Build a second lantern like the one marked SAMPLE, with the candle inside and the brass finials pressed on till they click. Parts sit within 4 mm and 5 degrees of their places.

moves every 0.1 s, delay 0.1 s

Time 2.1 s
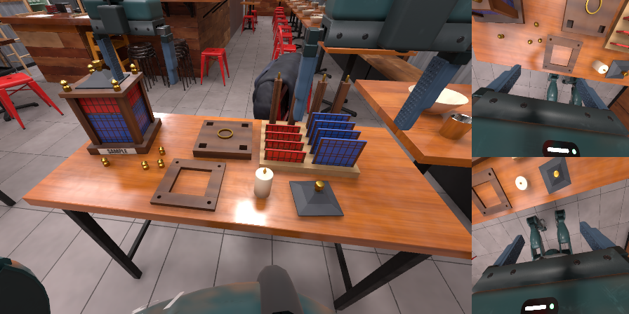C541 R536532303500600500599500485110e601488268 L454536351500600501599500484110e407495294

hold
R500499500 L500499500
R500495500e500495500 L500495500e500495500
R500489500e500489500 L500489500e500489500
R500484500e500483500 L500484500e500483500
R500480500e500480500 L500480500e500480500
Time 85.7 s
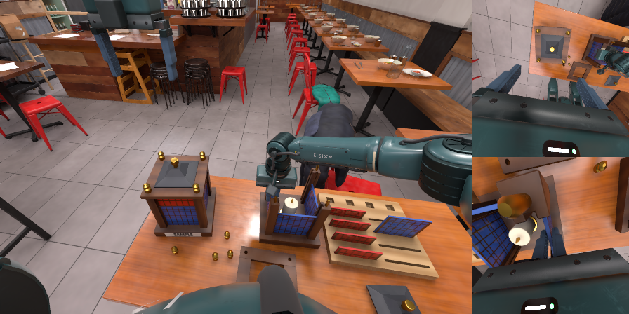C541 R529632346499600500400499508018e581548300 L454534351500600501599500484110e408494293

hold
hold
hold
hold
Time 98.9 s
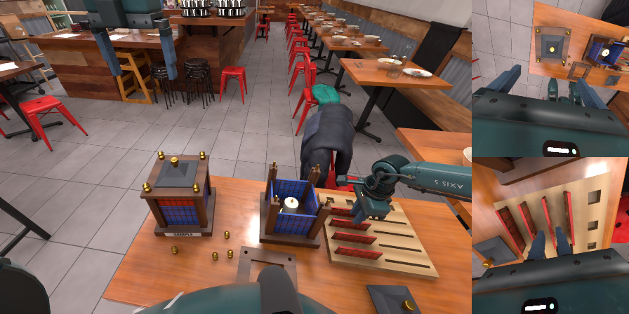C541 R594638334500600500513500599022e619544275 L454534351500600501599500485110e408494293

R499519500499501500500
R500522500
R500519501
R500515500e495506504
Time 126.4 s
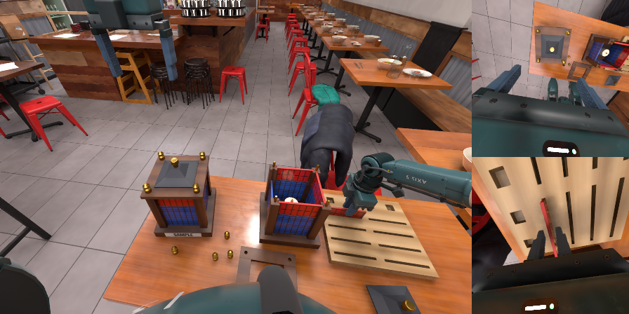C541 R596648345500600499486499401022e610556282 L454534351500600501599500485110e408494293

R500505500
R501502500
hold
R500500500500500500478
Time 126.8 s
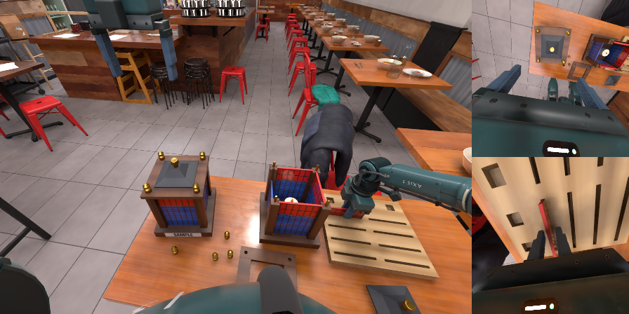C541 R596650345500600500486500401022e610557282 L454534351500600501599500485110e408494294

hold
hold
hold
hold
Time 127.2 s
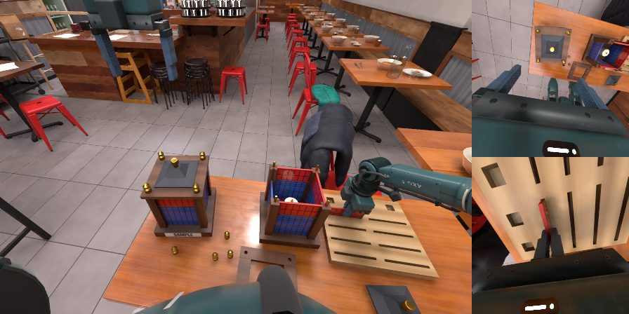C541 R596650345500600500486500401005e610557282 L454534351500600501599500485110e408494293

hold
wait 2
R500483500e506487498
R499465500500499500500e511476496
R495456500500494500500
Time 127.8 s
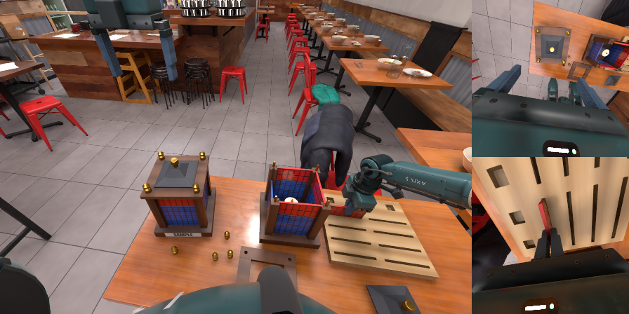C541 R596643345500600500487500401005e612552281 L454534351500600501599500485110e408494293

R490455499500489500500
R486456500499485501500
R485458500499482500500
R484460500499481500500
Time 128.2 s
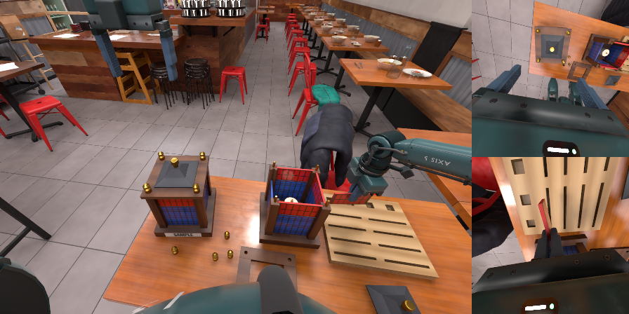C541 R591624345500600500508500400005e616542279 L454534351500600501599500485110e408494293

R484460500500481500500
R483460500500481500500
R483461500499482500500
R483465500499483500500
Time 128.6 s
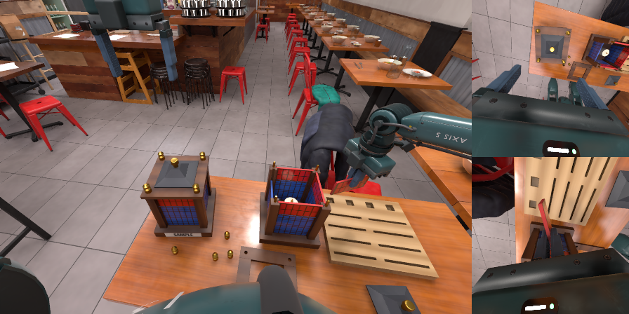C541 R583606345500600500536500407005e615535279 L454534351500600501599500485110e408494294

R483472500500483500500e495486504
R482482500500482500500e494490505
R481490500500482500500e493493506
R480493501500482500500
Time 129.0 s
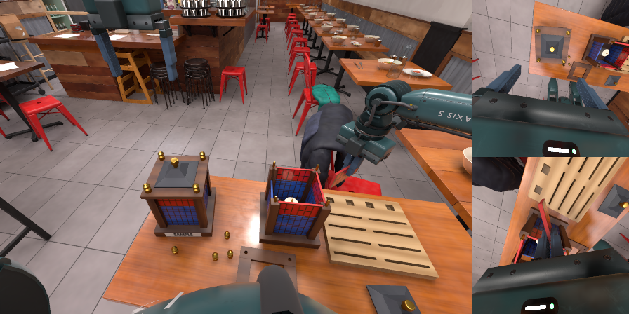C541 R576598345500600500559500420005e613530281 L454534351500600501599500485110e408494294

R479493501500481500500
R478493500500481500500
R477493500500482500500
R475493500500482500500
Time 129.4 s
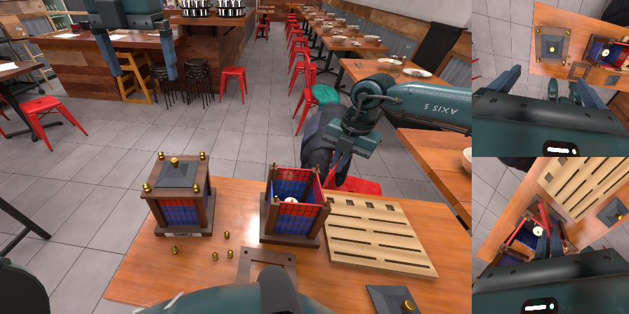C541 R566594345500600500580500439005e609529285 L454534351500600501599500485110e408494294

R474493501500481500500
R472493501500481500500
R470493501500482500500
R466493500500482500500
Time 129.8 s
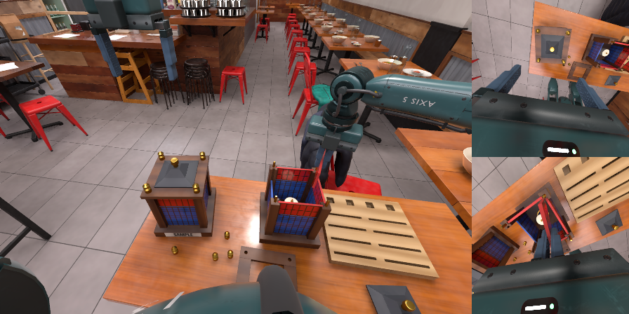C541 R554591345500600500593500464005e603528289 L454534351500600501599500485110e408494293

R461494500500482500500
R457500501500484500500
R457506501500487500500
R464508501500492500500
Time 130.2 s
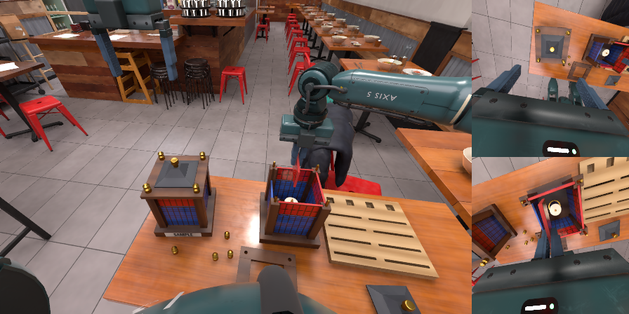C541 R536591345501600500599499488005e592528296 L454534351500600501599500485110e408494293

R474507501500496501500
R486505500
R496502500
R500500500500500500500
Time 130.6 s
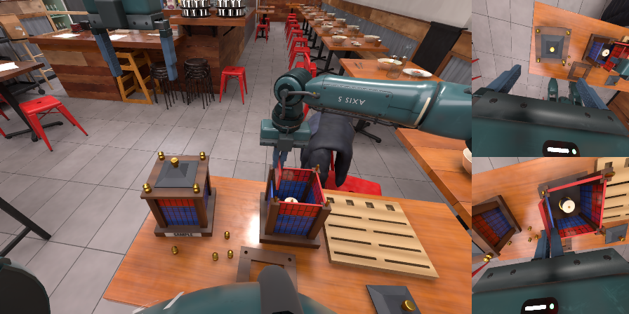C541 R529593345500600500600500491005e587530298 L454534351500600501599500484110e408494294

hold
R500502500
R501510501500500499500e498502501
R501519501e497506502
R500521501e497507502
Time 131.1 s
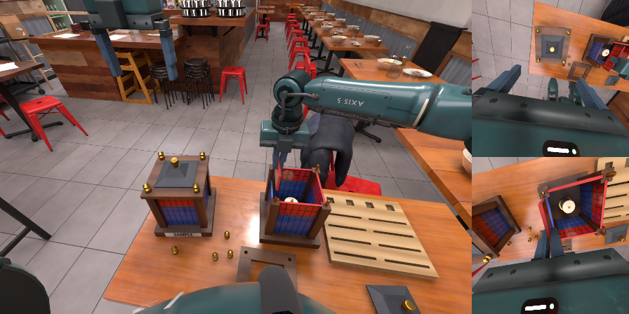C541 R529596346501600500600499491005e586531298 L454534351500600501599500484110e408494294

R500519501e499509501
R500515500e498508502
R500512500
R500506500
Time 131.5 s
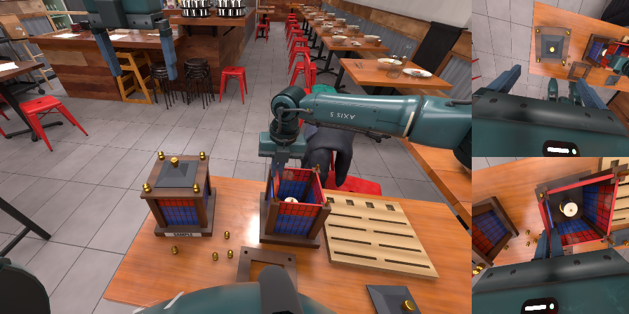C541 R529604346501600500600499491005e585534299 L454534351500600501599500484110e408494293

hold
hold
R501510500
R501521500
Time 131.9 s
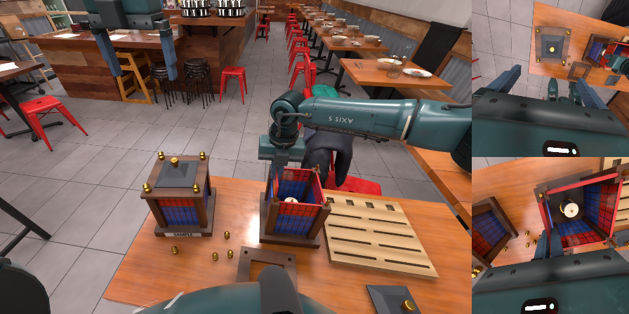C541 R529605346500600500600500491005e585535299 L454534351500600501599500485110e408494294

R500526500
R500524501
R500519500
R500513500500500500513
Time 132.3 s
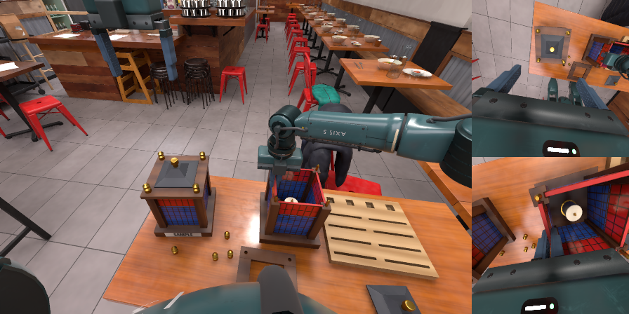C541 R529616346501600500600499491005e584541299 L454534351500600501599500485110e408494293

R500506500
hold
hold
hold
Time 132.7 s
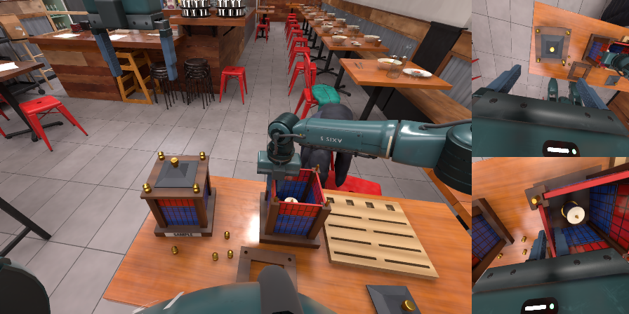C541 R529618346501600500600499491018e584542299 L454534351500600501599500485110e408494294

hold
R500485500
R499469500
R498460496
R496462491
